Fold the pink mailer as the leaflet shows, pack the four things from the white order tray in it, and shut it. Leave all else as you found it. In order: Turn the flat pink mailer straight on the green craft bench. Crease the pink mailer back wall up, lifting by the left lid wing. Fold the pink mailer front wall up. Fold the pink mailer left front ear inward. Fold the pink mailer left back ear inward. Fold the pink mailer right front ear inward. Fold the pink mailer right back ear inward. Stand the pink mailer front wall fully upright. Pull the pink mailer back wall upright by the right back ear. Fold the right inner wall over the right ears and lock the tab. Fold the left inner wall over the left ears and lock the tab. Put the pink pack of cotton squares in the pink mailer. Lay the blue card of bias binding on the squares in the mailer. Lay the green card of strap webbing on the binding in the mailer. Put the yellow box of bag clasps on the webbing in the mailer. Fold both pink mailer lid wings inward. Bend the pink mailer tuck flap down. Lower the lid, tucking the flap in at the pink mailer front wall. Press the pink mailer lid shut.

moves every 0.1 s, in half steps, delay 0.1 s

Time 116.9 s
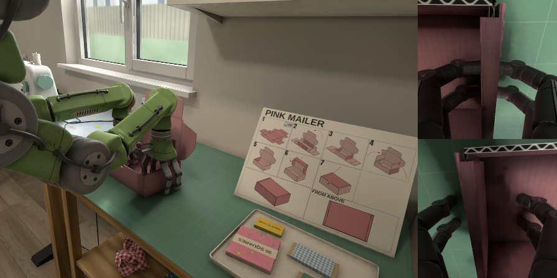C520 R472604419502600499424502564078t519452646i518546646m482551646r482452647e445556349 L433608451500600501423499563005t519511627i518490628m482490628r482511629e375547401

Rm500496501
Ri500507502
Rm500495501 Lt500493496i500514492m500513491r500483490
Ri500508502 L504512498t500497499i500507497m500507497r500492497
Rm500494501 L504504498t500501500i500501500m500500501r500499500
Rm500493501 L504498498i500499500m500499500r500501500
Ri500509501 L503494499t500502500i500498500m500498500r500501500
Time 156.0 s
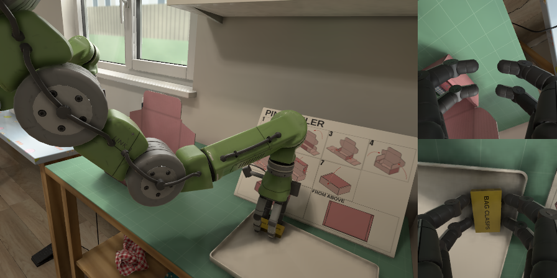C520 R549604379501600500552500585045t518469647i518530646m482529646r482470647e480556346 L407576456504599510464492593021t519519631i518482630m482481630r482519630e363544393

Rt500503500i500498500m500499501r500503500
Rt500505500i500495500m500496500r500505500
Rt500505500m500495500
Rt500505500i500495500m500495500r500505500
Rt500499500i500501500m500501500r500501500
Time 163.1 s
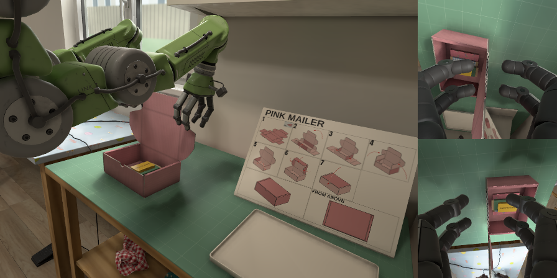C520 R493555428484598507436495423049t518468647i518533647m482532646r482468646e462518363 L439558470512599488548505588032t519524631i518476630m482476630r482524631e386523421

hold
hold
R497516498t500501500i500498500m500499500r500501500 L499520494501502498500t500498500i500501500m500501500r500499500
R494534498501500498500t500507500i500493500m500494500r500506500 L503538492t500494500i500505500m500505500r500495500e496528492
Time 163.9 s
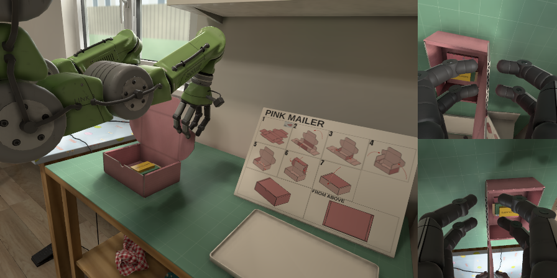C520 R492562428484598508435496424023t518481647i518520647m482519647r482480646e461525362 L440567468513598488550504587020t519518631i518482630m482482630r482518631e385530419

Rm500497500r500504500 Lt500501499i500502499r500498499
Rt500504499i500493498m500495499r500504499 Lt500497498i500507497m500507497r500492497
Rt500501500i500498499m500499500r500501500 Lt499500500i500501500m500501500r500499500
Rr500501500 Lt500497499i500505498m500505498r500495498
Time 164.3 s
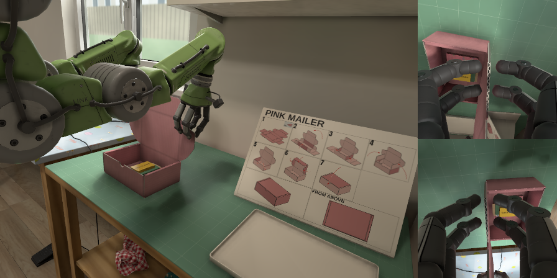C520 R491563428484598508435496424014t518485647i518515646m482515646r482484646e460525362 L440567468513598488550504587013t518516630i518487629m482486629r482513629e385530419

R499498497 L497496498t500500501i500497502m500497502r500503502
R498496496 L498496496
hold
hold
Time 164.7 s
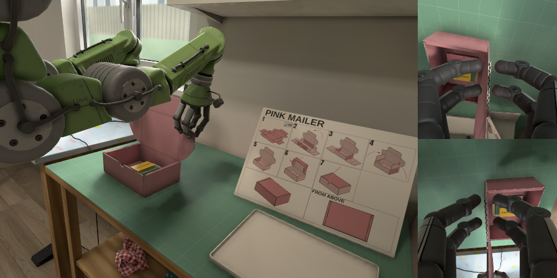C520 R491562428484598508435496424015t518484647i518515646m482516646r482484646e460525362 L440566468513598488550504587015t518516630i518484631m482484631r482516631e385530419

L498498499r500501500
hold
Rt500505500i500496501m500495501r500504501 Lt500494500i500505500m500505500r500495500
R499498497m500495501 Lt500495500
Rt500506500i500495500m500494500r500505500 Lt500496500i500505500m500505500r500495500
Rt500505500i500494500m500493500r500506500 Lt500497500i500505500m500505500r500495500
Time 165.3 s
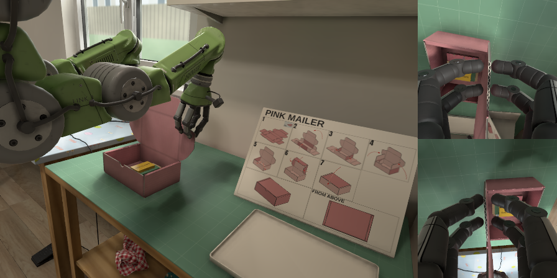C520 R491562428484598508435496424006t519489647i518512647m482511647r482488647e460525362 L440566468513598488550504587006t519511630i518489631m482489631r482511631e385530419

Rt500506500i500494500m500493500r500506500 Lt500497500i500505500m500505500r500495500
Rt500505500i500495500r500506500 Lt500497500i500505500m500505500r500495500
Rt500503498i500496498m500495497r500503498 Lt500501500i500501499m500501499r500499499
Rt500507496i500490495m500488494r500509495 Lt500499498i500504497m500504497r500495497
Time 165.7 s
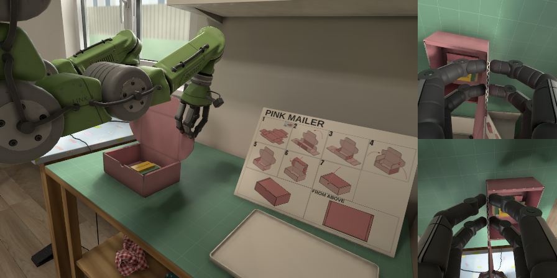C520 R491562428484598508435496424000t519493647i518508647m482508648r482492647e460525362 L440566468513598488550504587001t519510631i518492631m482492631r482508631e385530419

Rt500511494i500484491m500483491r500515492 Lt500496496i500508494m500508494r500492494
Rt500512494i500483491m500482491r500516492 Lt500494496i500509494m500510494r500489493
R498498496501508498500i500484492 L498498496502492501500r500490494
R495500494501522498500 L496498492502478501500
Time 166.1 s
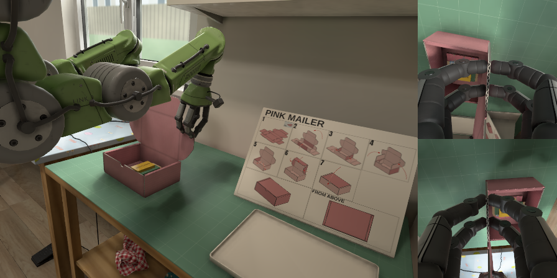C520 R491562428485598509432497426000t519493646i518507646m482507647r482493646e460525361 L440566468513599489546503589000t519508629i518494630m482493630r482507630e385530418

R491500489501532498500 L494498491503470499500
R488498489498536499500 L494498488501466498500
R490498490498538499500 L494498488500466500500
R490500493500538500500e487510486 L496498488502466501500
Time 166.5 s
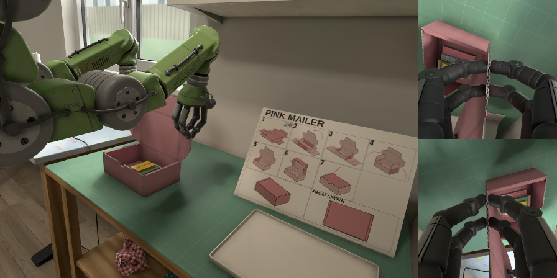C520 R490562426489599512417497444000t518493647i518507646m482507647r482493646e458529359 L439566466515599493526503597000t519508629i518494630m482493630r482507630e383531415

R488500492500538500500e484504484 L498498489502466501500
R488498492498538499500 L498498489500466500500
R487498494498538499500e494504498 L499500487500466500500e495508489
R486500495501538498500r500514493 L499500487502466501500
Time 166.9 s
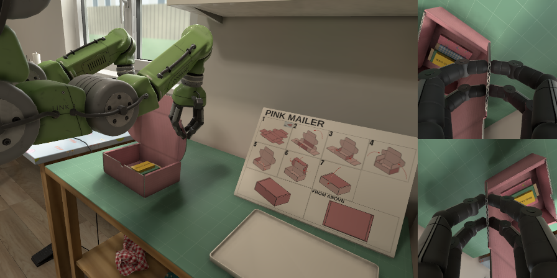C520 R487562425494599514404498472000t518493647i518507646m482507647r482493646e455531356 L439566464516599499498502600000t519508629i518494630m482493630r482507630e381532412

R486500495501538498500 L499498487502466501500
R486498495500538500500 L501498488500466500500
R487498498500536500500 L501498488500466500500
R487500498498536499500 L501498488500466500500
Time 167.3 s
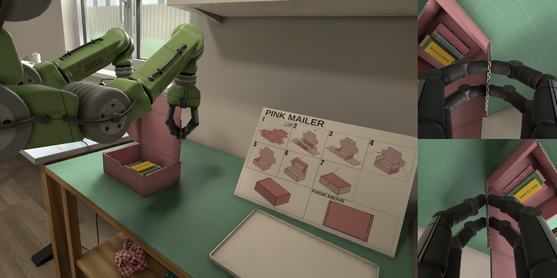C520 R485562425498599516400499496000t518493647i518507646m482507647r482493646e452534354 L439566462516599502476501597000t519508629i518494630m482493630r482507630e379532409

R487500498498538499500 L501498488502466501500
R486500500500538500500e491504496 L502500489502466501500
R487500501501538498500e491498496 L504500488500464500500
R487500501501536498500e491500499 L504500488500466500500
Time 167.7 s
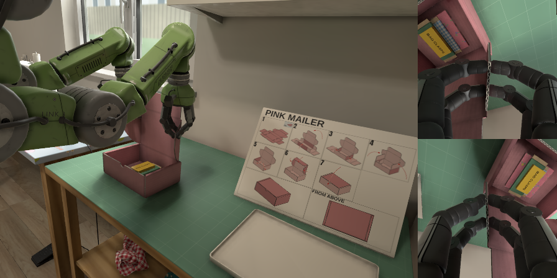C520 R482562425503599515403499524000t518493647i518507646m482507647r482493646e450535353 L440566460514599507452501588000t519508629i518494630m482493630r482507630e378531406

R487500501500536500500 L505498489502466501500
R489500502500538500500 L507498490502466501500
R489500505500538500500 L507500490500466500500
R488500504500538500500 L507500490500466500500
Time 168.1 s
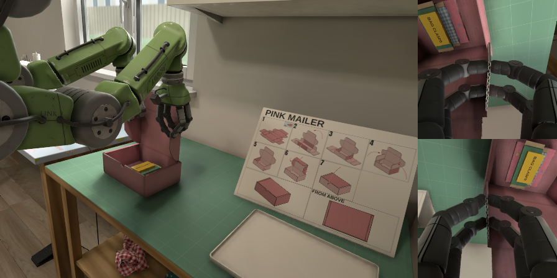C520 R480562426508599514415500552000t518493647i518507646m482507647r482493646e449536354 L441566458511599511430500571000t519508629i518494630m482493630r482507630e379531404

R489500505500538500500 L507500490500466500500
R491500506501536498500 L506498492500466500500
R488504496506528495500e484502484 L500502486506474495500
R479510481516514487500 L489510478517488485500
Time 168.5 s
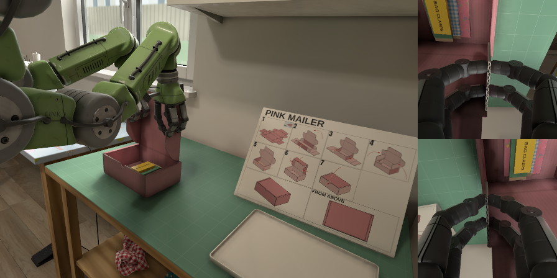C520 R478563426514598514429500570000t518493646i518507646m482507647r482493646e447537354 L442567456511598517416500555000t519508629i518494629m482493630r482507630e378531403

R474516467525504481500 L479514471525498478500i500507496
R473520465529500479500 L476518469528500478500
R474524467528500478500 L477522470528500478500
R477528470528500478500 L479526474526500479500
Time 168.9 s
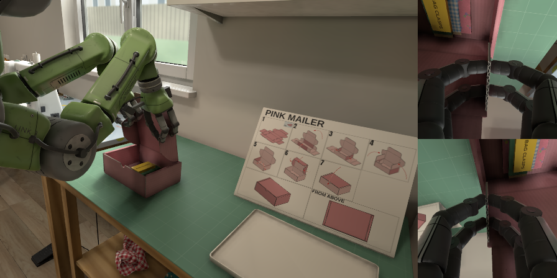C520 R473566421527591531429497571000t518493647i518507646m482507647r482493646e440550338 L438569451525591533416503554000t519508629i518494630m482493630r482507630e363542391

R478530472528500478500 L480528476526500479500
R479532474526498479500 L481532478526502479500
R481534475526498479500t500512494i500485493r500513494 L482534480526502479500
R483538476526500479500 L484536481526500479500
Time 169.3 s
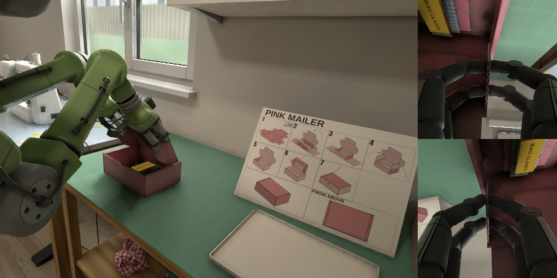C520 R469572416541577548428495569000t518493647i518507646m482507647r482493646e436559318 L435574447539578550417506556000t519508629i518494630m482492630r482507630e345548381

R485540480526500479500 L484540484526500479500
R486540481526498479500 L487540486528500478500
R489542485528498478500 L488542489528500478500
R490544486528500478500 L488544492528500478500
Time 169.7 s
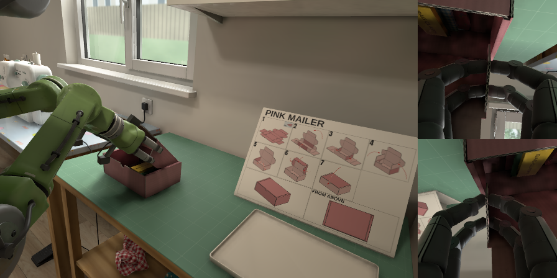C520 R467579412552558562427493568000t518493647i518507646m482507646r482493646e438560299 L432580444550558564418508557000t519508629i518494630m482492629r482507629e329549377

R491536492523498484500 L493538493521502483500
R495520497512498494500 L498524496510502492500
hold
hold
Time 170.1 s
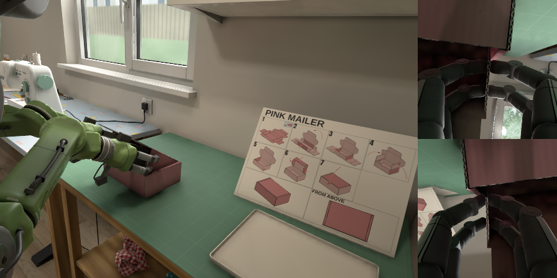C520 R466583411556547568426491567000t518493647i518507646m482507646r482493646e442560292 L431584443555547569419509558000t519508629i518494630m482492629r482507629e323550378

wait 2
R502502501
R502504501
R501506503
hold
L501506503
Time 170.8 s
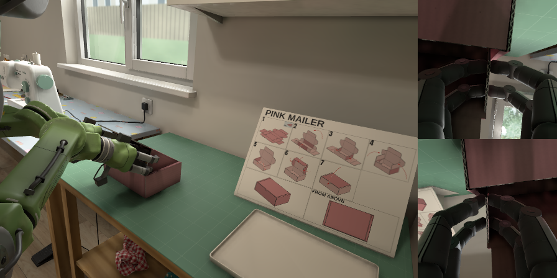C520 R465583411556546569426491567000t518493647i518507646m482506646r482493646e442560292 L431584443555547569419509558000t519508630i518494630m482492629r482507629e323550378

R502504501497500501500t500513493i500484492m500484493r500513495
R502502501t500510495i500488494m500488495r500510496 Lt500496498i500506497m500508497r500493497
R501500503495500504500t500503498i500496498m500496498r500503499 L501504503498500503500t500499499i500502499m500503499r500497499
R502496504493500507500t500499500i500501500m500501500r500499500 L501500503494500505500t500501500i500499500m500499500r500501500
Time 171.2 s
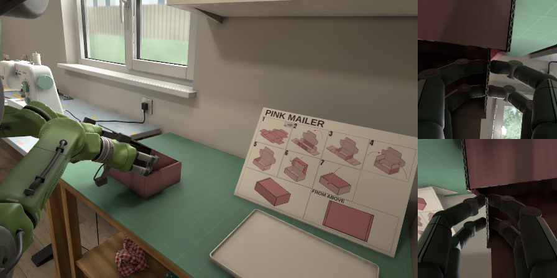C520 R465583411556548568426491567000t518491647i518507647m482507646r482492646e442560293 L431584443555548568419509558000t519509630i518493630m482492630r482507629e323550378

R504492505490500508500t500499500m500501500r500499500 L502496504492500509500t500501500e513506495
R504488505489500509500t500499500i500502500m500502500r500499500 L504492505489500509500t500501499i500498499m500498500r500502500
R504486505489500509500t500499500i500503500m500502500r500498500 L504488505489500509500t500502499i500497500m500498500r500503500e522508496
R504484505492500509500t500495499i500507500m500506500r500495500 L502486504490500508500t500506500i500492500m500494500r500507500e521508498
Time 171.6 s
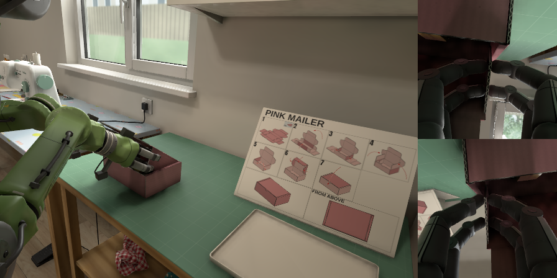C520 R466581412553555564427492567004t518489647i518509647m482509646r482490646e439560296 L432583444552555565419508558004t519511630i518491630m482490630r482509629e327551377

R501486503494500505500t500489499i500511500m500511500r500488500 L502488501493500507500t500510501i500490501m500491501r500509501e514510500
R497488498495500504500t500483498i500515500m500515500r500484500 L499490497t500510501m500493501r500508501e508506503
R492488490t500487499r500489500 L492488490t500503500e495504504
R487484484t500495500 L487482484t500499500i500498500
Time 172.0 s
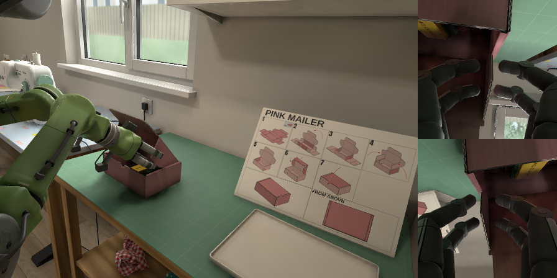C520 R466578411551559562427492567034t518473646i518523647m482523646r482476646e439560298 L431580443550559563419508557023t519521631i518482631m482482630r482518630e328552377

R481478478t500501501m500503500 L480478476
R476472471 L473476479499498502500
R470466462498500499500 L451490515496486509500
R465460459494498501500 L433506556493474517500
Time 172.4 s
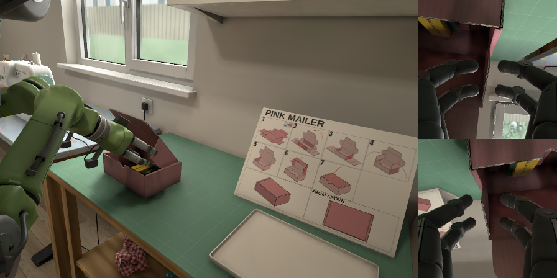C520 R459571404551560562426493567036t518474647i518526647m482526646r482475646e443558294 L422577443543562565415505552022t519519631i518481631m482481630r482519630e323550377

R470452470483490500500 L444510585488474521500
R478444482470484501500 L472508600481484524500
R485442497464480502500 L509504611476498525500
R487446508463476501500 L535500611471514524500
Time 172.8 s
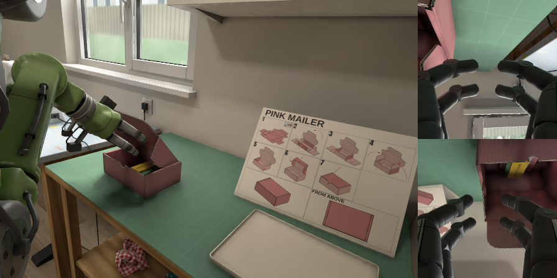C520 R455562400544570556420503560036t518474647i518526647m482526646r482475646e443555300 L417579461528575560410498544022t519519631i518481631m482481630r482519630e345553375

R487450515465474498500 L543496600474532521500
R487454515467470495500 L537496584479546520500
R486462517472468488500 L528498561487556515500
R485468519477466484500 L522500542490560510500
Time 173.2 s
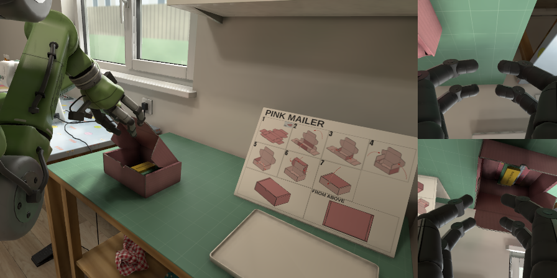C520 R452552404537581545409521536036t518474647i518526647m482526646r482475646e439547313 L426579480532588536433495574022t519519631i518481631m482481630r482519630e365552395

R484472520483464483500 L518502534492562509500
R485474521484464481500e495486535 L518502534493562510500
R486476524484464481500e493494542 L519502535494562508500
R486474524484464481500e492494543 L522504535494562508500
